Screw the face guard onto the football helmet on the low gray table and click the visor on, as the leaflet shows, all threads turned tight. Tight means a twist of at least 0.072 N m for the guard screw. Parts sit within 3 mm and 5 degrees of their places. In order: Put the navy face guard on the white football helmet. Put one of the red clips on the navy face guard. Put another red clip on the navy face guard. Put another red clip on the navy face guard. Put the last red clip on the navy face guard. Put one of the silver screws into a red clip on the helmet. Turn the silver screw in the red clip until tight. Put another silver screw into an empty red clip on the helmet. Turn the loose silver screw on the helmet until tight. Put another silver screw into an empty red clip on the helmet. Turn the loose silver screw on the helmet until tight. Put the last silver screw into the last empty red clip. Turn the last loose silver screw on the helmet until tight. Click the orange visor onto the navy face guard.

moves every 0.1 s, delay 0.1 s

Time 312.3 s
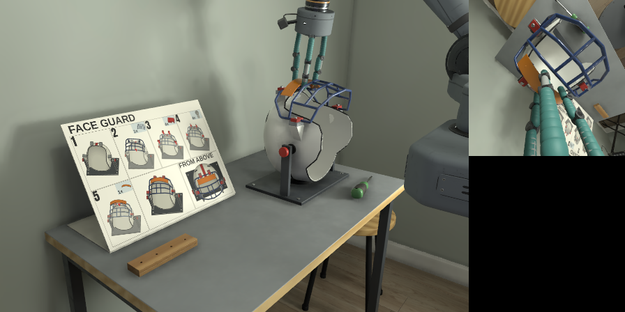C518 R548536543494598519575517436051e588459483

hold
R500504502
R501504501498500501500
hold
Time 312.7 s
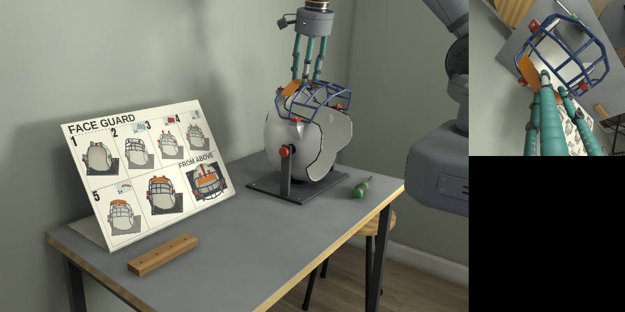C518 R548536543494598519575517436051e588459483

R500504500499501501500
R500505500498502500500
R500504500498501500500
hold
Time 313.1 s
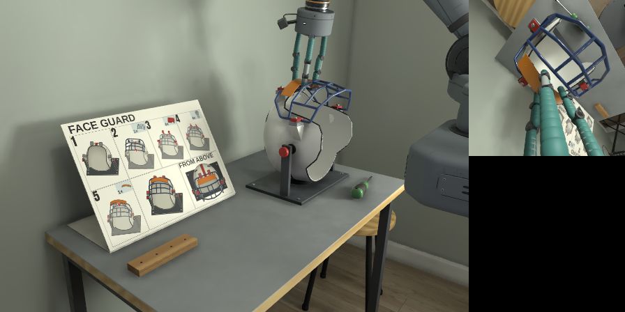C518 R548536543494598519575517436051e588459483

R502505500
R502504500
R502504499498500500500
R501503501
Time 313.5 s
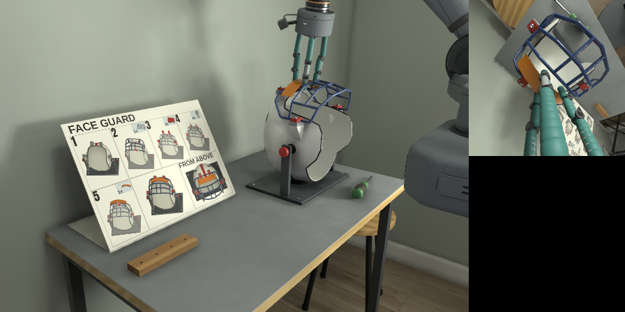C518 R549537543493598517575516435051e589459484

R500503501500499500500
hold
R500504500
R500505500500500500500
R500506500499500500500
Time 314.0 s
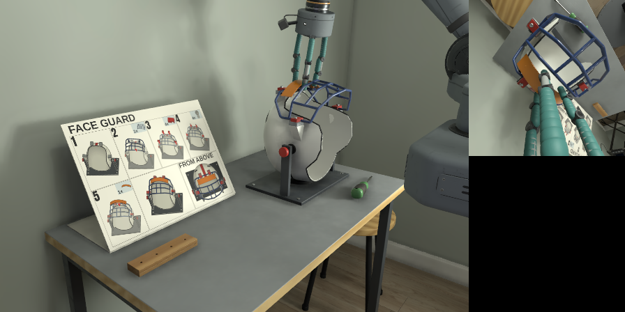C518 R549537543493598517575516436051e588459484

R500507500499500499500
R500508500498500499500
R501509500
R501510500
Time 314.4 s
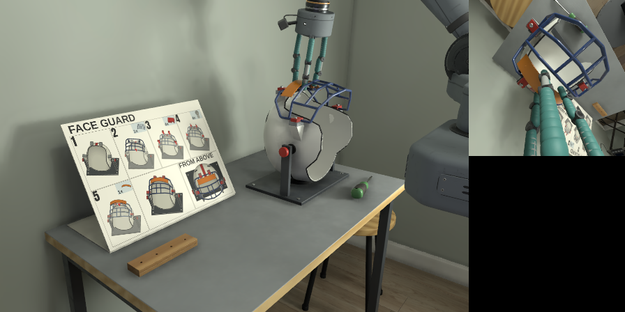C518 R549537543493598516575516436051e588459485

R501512500
R500513500499501499500
R500514500500501499500
hold
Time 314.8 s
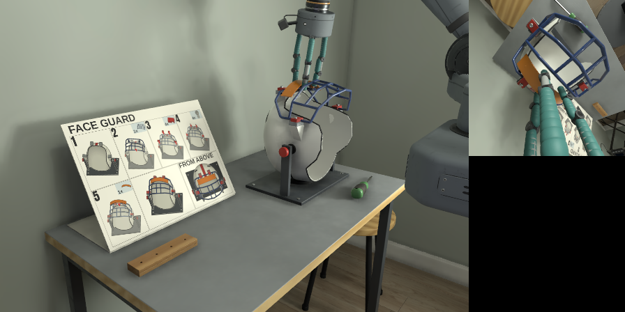C518 R549537543493598517575517436051e588459484

R500515500499500499500
R501516500
R500517500
R500518500498499499500
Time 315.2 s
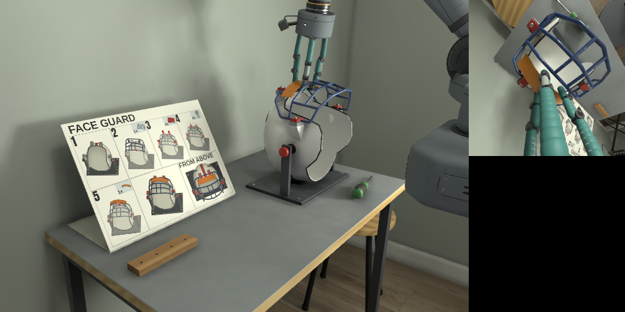C518 R548537543493598519575518436051e589459484

R499502503500500500500
hold
hold
hold
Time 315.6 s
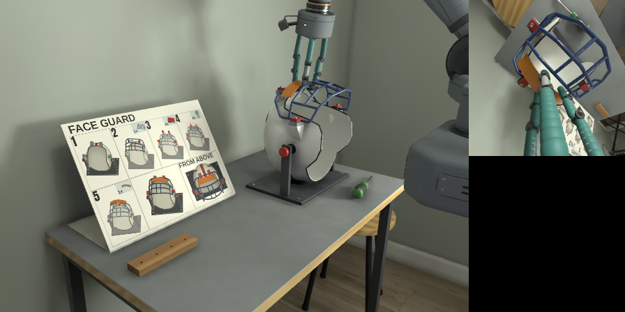C518 R548538543492598519574518436051e589459483

hold
R499500501
R500498501
hold
hold
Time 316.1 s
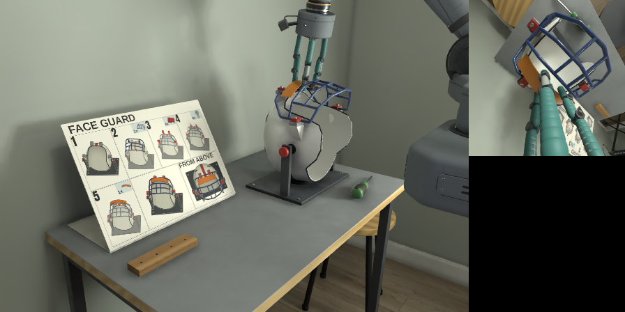C518 R548537543492598519574518436051e589458483

hold
hold
hold
R500500500
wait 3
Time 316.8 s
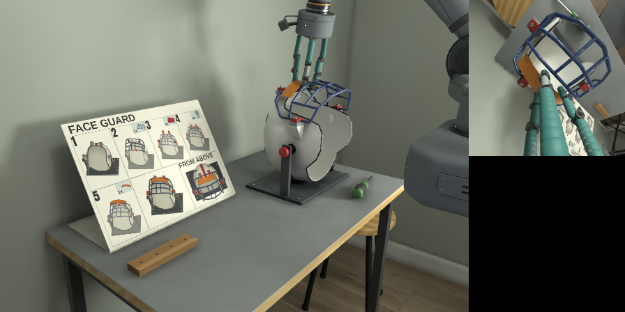C518 R548538543492598519574518436051e589458483

R500500500500500500510
hold
hold
hold
R500499500
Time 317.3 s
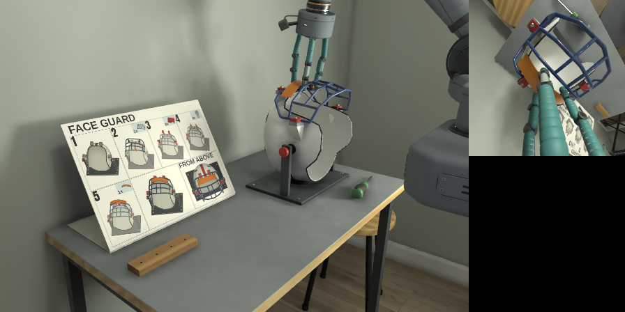C518 R548537543492598519574518436061e589458483

R500495499
R500493499
R500494499
R501493499
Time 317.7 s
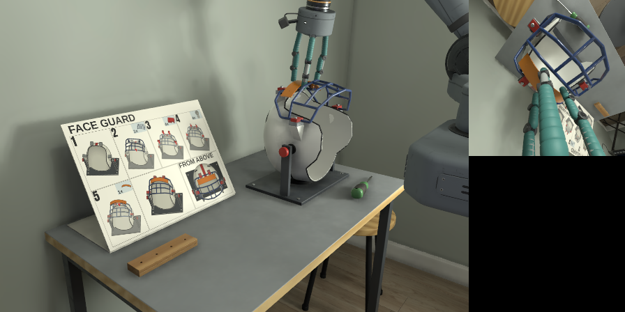C518 R548535543492598519574518436061e589458482

R501488498
R502481495
R504473491
R507469485502500501500
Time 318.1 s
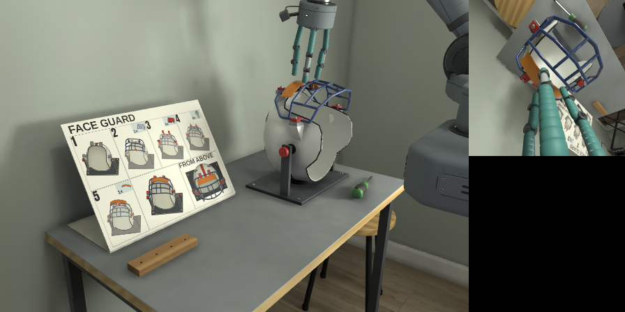C518 R549529541492598519574518436061e590455480

R512467477504500503500
R516468471506499505500
R516472470506500505500
R513479476504500504500
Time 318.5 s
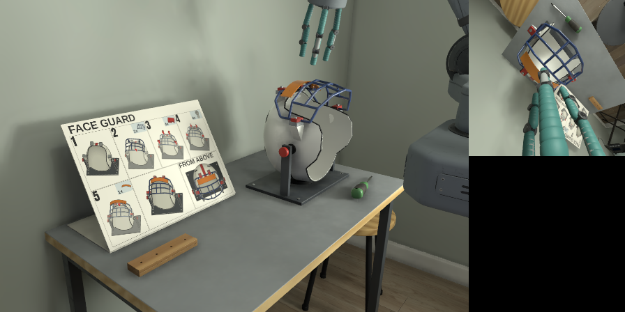C518 R556513529486595528573529438061e603446464

R507489487
R502497496500500500500
hold
hold
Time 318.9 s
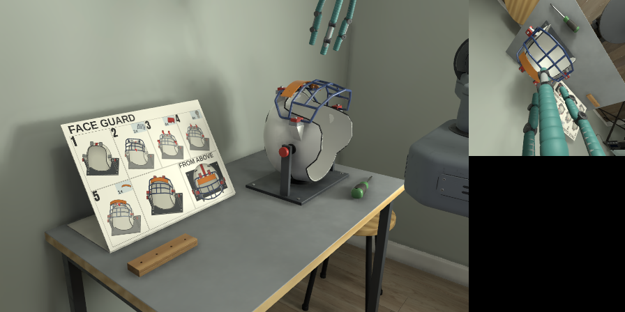C518 R557510526484594530573531439061e607444460

hold
hold
hold
hold
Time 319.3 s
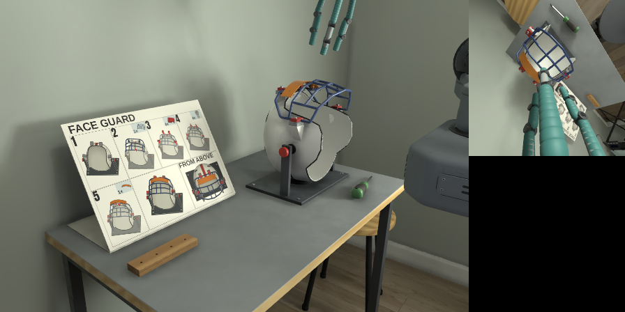C518 R557511526484594529573531439061e607445460

hold
hold
hold
hold
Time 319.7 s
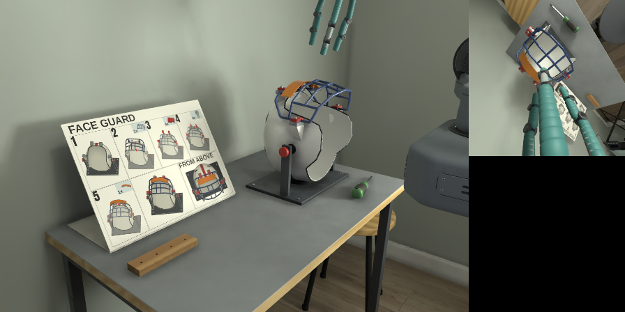C518 R557510526484594529573531439061e607445460

hold
hold
hold
hold
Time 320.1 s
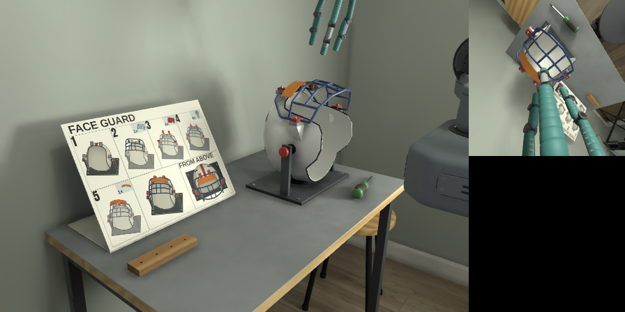C518 R557510526484594529573531439061e607445460

done
